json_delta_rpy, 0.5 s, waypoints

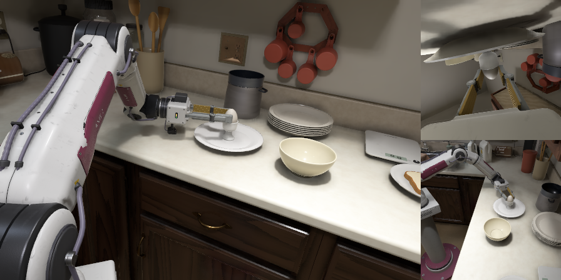R 516 -469 85, -35 -94 -3, 94 -35 0, 42. Camera -266 -109 413, 83 -34 -44, -33 -94 9

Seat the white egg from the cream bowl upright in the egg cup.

{"arm": {"position": {"x": 0.0, "y": 0.0, "z": -3.3}, "grip": 0.26}}
